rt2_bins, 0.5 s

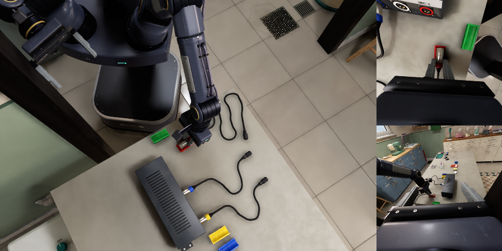R 410 57 375, 56 78 -30, 80 -60 -6, 110. L 471 357 39, 17 -19 -97, -75 -66 0, 18. Camera 771 396 1124, -31 -4 -95, -12 99 0

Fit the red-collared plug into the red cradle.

0 128 128 128 128 128 128 0 129 127 122 128 128 128 255
